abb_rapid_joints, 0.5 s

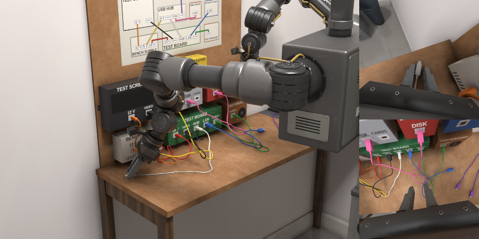R joints 124 21 -121 128 -62 0 16, 475 -176 215, 26 -2 -97, -9 -100 0, 25. L joints 92 10 -130 80 -68 -23 31, 635 253 20, 40 41 -82, 72 -70 0, 23. Torso joints 730. Base. Camera -489 1357 780, 60 -73 -35, -78 -63 -2
T_ROB_R: MoveAbsJ [123.5,21.5,-120.8,127.5,-62.3,0.2,16.2], vmax, fine, tool0;
T_ROB_R: g_MoveTo 24.7;
T_ROB_L: MoveAbsJ [91.5,9.6,-130.1,80.2,-67.9,-22.8,31.2], vmax, fine, tool0;
T_ROB_L: g_MoveTo 22.7;
Set_torso [730.2];
Set_base [0.0,0.0,0.0];

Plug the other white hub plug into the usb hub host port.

T_ROB_R: MoveAbsJ [123.5,21.5,-120.8,127.4,-62.2,0.3,16.2], vmax, fine, tool0;
T_ROB_L: MoveAbsJ [91.2,9.5,-130.3,79.8,-67.6,-22.8,31.0], vmax, fine, tool0;
T_ROB_L: g_MoveTo 11.7;
Set_base [0.1,0.0,0.0];
